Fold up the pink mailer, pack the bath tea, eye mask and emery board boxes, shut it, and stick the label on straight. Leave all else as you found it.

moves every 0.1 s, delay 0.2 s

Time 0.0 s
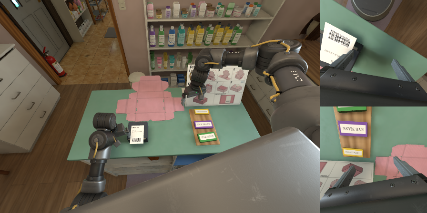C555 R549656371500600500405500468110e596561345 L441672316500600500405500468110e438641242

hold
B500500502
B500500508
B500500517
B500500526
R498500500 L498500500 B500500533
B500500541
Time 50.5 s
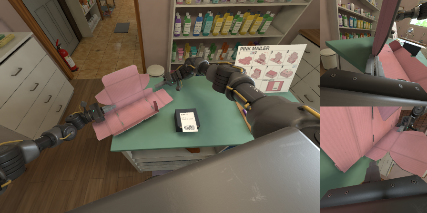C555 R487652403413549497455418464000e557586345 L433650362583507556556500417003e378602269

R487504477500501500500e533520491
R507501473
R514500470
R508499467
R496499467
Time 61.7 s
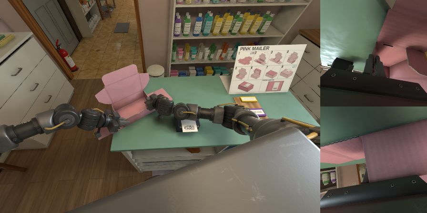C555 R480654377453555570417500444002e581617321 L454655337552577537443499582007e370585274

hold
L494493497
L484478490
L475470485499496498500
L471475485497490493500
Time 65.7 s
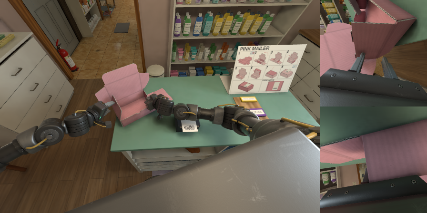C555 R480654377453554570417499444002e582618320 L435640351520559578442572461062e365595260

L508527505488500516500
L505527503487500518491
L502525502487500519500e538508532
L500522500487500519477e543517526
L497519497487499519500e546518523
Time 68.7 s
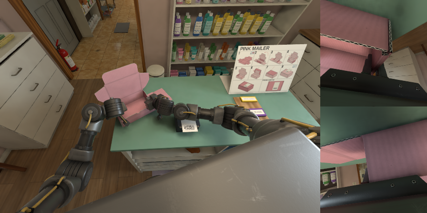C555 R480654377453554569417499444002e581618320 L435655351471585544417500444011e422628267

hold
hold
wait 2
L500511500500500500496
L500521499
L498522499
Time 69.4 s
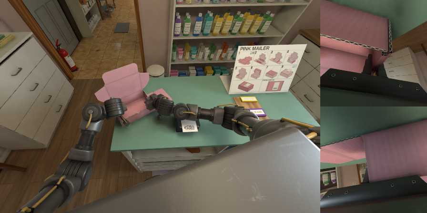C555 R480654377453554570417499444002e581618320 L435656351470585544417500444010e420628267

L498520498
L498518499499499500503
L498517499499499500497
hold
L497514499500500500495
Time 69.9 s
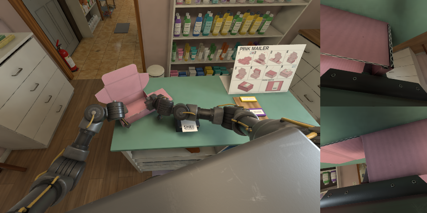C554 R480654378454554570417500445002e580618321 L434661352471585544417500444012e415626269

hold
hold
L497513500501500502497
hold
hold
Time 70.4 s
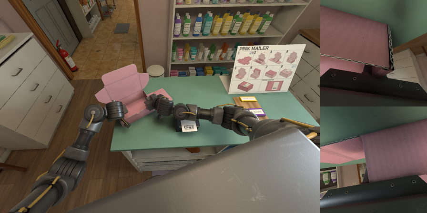C554 R480654378454554570417500445002e580618321 L434661352472586543417501444009e416627269

R499501502500500500523 L497506500501500502495
R500498501499499500527 L497501500
R503483496495498503500 L497500500
R508467492490497508506e520488504
R515468499484496511500e525478511
R520479509479495513480e524473515
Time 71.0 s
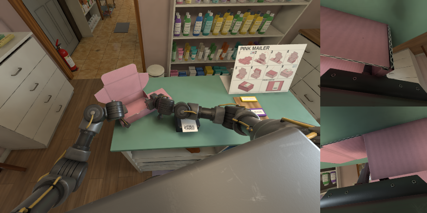C555 R482647375449557565418492443029e586616321 L435661351471585543417500444009e417627267

R524491517474494516500e524473513
R529500522470493518494
R532506526472493517500
R532511530478494514500
R532516533482495511500
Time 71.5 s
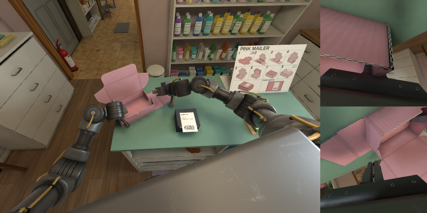C555 R493642383430561536431451448006e597604326 L434661351471585543417500444009e416627267

R530519534484496510494
R526517529486497509500 L500501500501500500500
R520514522489497507500e476479523 L500501500503500498500
R516512519491498506500e471475525 L500500500504500497500
R515511517492499505500e461476526 L499500500504500496500
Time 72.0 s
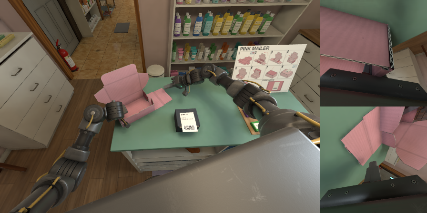C555 R509651399415552510448423463000e589595336 L434661351472585544417502444009e416627266

R511506513495500503500e469484517 L499501500504500495500
R503502505 L499501499505500494500
R491501494 L500500499506500493500
R480500486 L500500499506500494500e475495494
R474499482 L500500499505500496500
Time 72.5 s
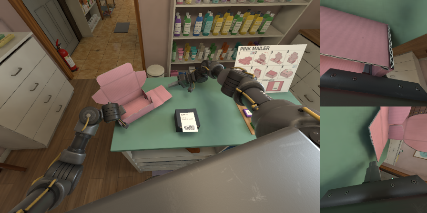C555 R512654403413548506452418468000e579590342 L434661351481585550418514444009e411628263

R473498482
R481491487 L500501500499501503500
R489484493 L501501500497501506500
R491479494 L501501500496500508500
R488478492 L501501500496500508500
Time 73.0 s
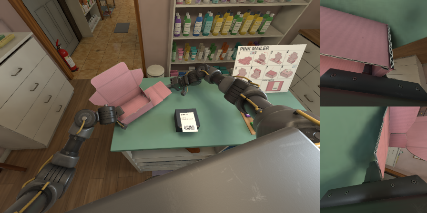C555 R502651396413549506452418468000e585597336 L434661351482584551418516445009e410627264

R485478490 L501501500496500508500
R483479489500499500510 L501501500495500509500
R481481488500499500507
R480484487500500499513
R479487486501500499500
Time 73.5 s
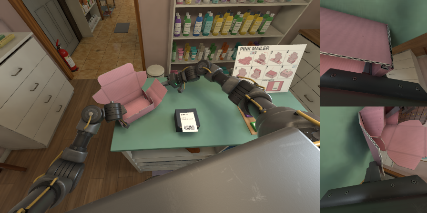C555 R494640391413549506452419468004e587597335 L434661351472585544417501444009e416627267

R478491485502500498528
R477496485503500497500e495502501
R478502485503500496531
R479508486504500494500
R481513487505500491519
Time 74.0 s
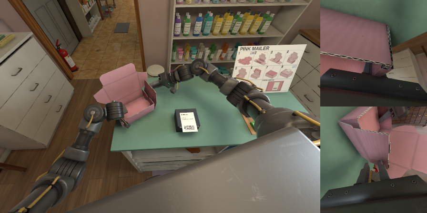C555 R482636383416553508448422465045e585599335 L434661351471585544417501444009e416627267

R484518489507499489500
R487522492509499486505
R490526493511500484500
R493527495512500482492
R497526497512500482500 L500501500501501501500
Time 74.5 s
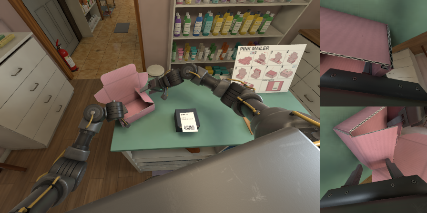C555 R475644379427566515435438456067e577600336 L434661351471585543417500444009e416627267

R499523499512500481478
R502520501512500481500
R503518501512500481490
R505515503511500482481
R506510505510500483468
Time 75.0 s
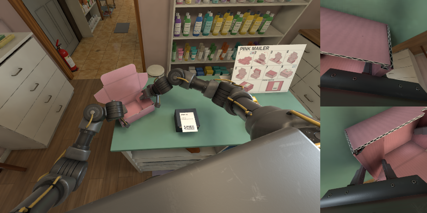C554 R475656378454582534419477446041e567600338 L434661351471586542417500444009e417627268

R505504504507500487500
R507501505505500491500
R506500505503500495500
R505498505e498494504
R504497504
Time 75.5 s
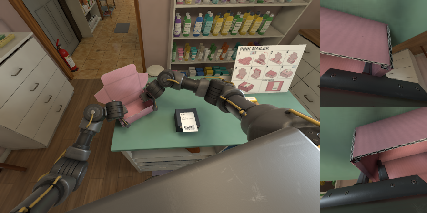C554 R477657379469584543417498444023e562598340 L435661351472586542417500444009e418627268

R502497502
R501498502
hold
R501500501
R501500501500500499494
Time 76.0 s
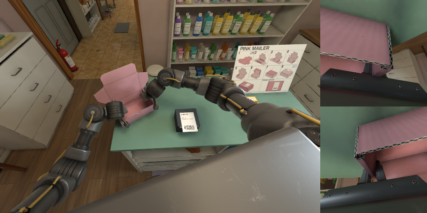C555 R477655380469585544417499444014e561596341 L434661351471586543417501444009e417627267

hold
hold
hold
hold
R501512501
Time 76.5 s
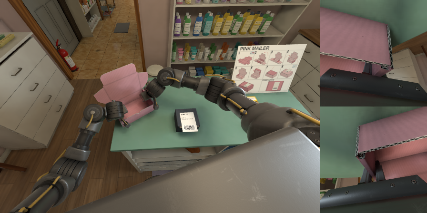C555 R477655380469585544417499444011e561596341 L434661351471585543417501444009e417627267

R501523501501501499490
R502524501
R502525500499501498497
R502525500
R502524500
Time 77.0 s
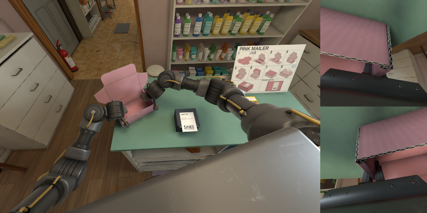C554 R477658381469584545417500444009e562598341 L434661352471586542418500443009e417627269

hold
hold
hold
hold
Re503510493
R501513501e502521486
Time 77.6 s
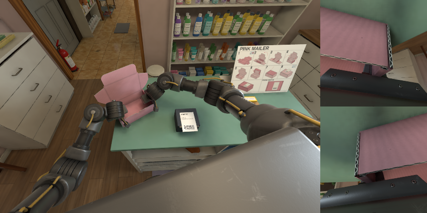C554 R477661381470585543417500443009e561599340 L434661352471586543417500444009e417627268

Re501529480
Re500532477
Re499531475
Re498530475
Re497529474
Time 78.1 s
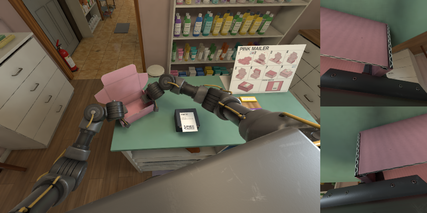C554 R477661381470585543418500443009e559610332 L434661352471586543417500444009e417627268

Re497528473
Re496526473
Re493529467
Re488536458
Re491527466
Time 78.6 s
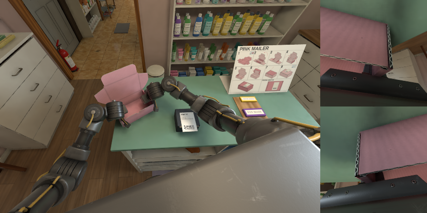C554 R477662381470585543418500443009e555620322 L434661351471586543417500444009e417627268

Re498518476
Re495519472
R502509501e490522467 L500500502
R501501501e495512481 L500498501
R504495495502505501500 L501495500501504501500
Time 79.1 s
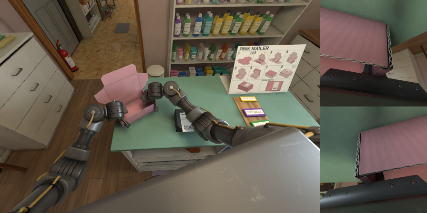C554 R477662381471586542418500443009e546629308 L434661351471586543418500443009e417627268

R511490482502511502500 L502491496501510501500
R516486470502516501500 L504488491501514500500
R516485464502517500500 L504486489500516500500
R515485464501517500500 L505486490500516500500
R515486464500517501500 L506487492499516500500e536513484
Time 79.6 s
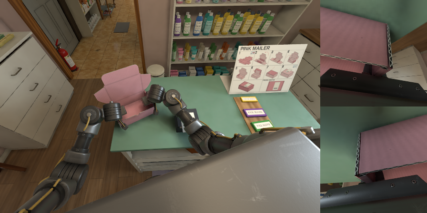C555 R482657371477585547410500456009e549635298 L435657349477585548410500456009e421631263

R512489471500514501500 L505490494499513500500e533510487
R506494484 L503495496500507500500
hold
R500500500
R500500501500501500500
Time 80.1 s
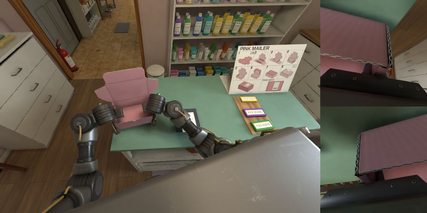C555 R488652358487585551403500476009e554637294 L437652346487584552403500476009e432635258

hold
hold
R500498500 L500498499
R500493500e501491502 L500493499e504493500
R500484500e501483502 L500485499e503484500
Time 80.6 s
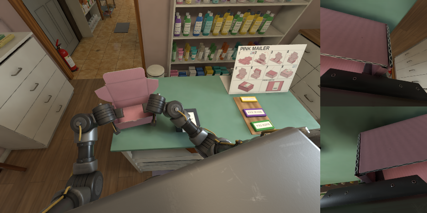C555 R488652358487585551403500476009e554637294 L437652346487584552403500476009e432635258

R500476500e500478502 L500477499e506479500
R500474500e497478501 L500474499e511479500
R501476500e498479501 L500476499e508480500
R500480500e501479502 L500479500e502480499
R500481501e502479502 L500481500e500480499
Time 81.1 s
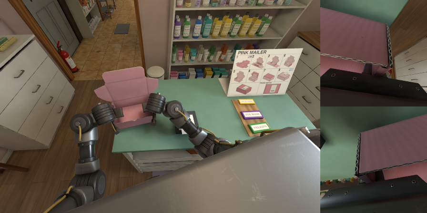C555 R488650358487585551403500476009e553637294 L437650346487584552403500476009e436635258

R500482501e503479503 L500483500e497480499
R501488500e506480504 L501488499e489481498
Re505488504 Le491490498
L500500500
R500500501
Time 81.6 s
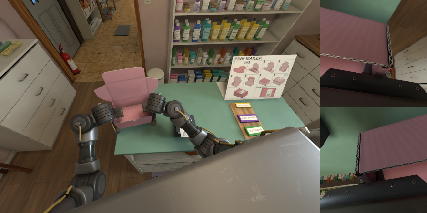C555 R488652358487585551403500476009e554637294 L437652345487584552403500475009e432634257

hold
hold
B500500501
B500500507
B500500516
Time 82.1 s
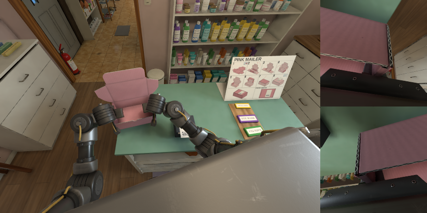C555 R488652358487585551403500476009e554637294 L437652346487585552403500476009e432635258

B500500525
L499500499 B500500533
R499500500 B500500542
R499499500 L499500499 B500500549
R499499500 L499500499 B500500556
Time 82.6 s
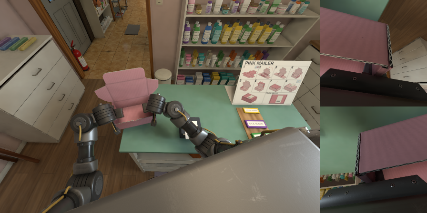C555 R488652358487585551403500476009e555637293 L437652345487585552403500475009e433635259

B500500563
B500500568
B500500573
B500500577
R500500500 B500500580
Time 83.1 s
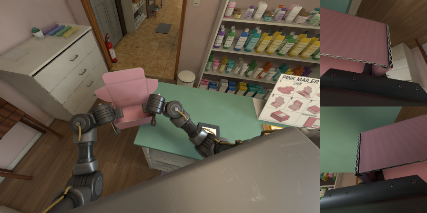C555 R487652358487585551403500476009e554637294 L436652345487585552403500475009e432635257

L500500499 B500500582
B500500583
R500499500 L500499499 B500500584
B500500582
B500500581
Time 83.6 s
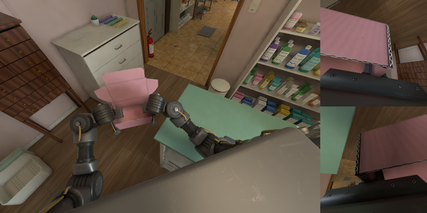C555 R487652358487585551403500476009e556637292 L436652345487585552403500475009e433635259

B500500578
B500500573
B500500569
B500500563
B500500557
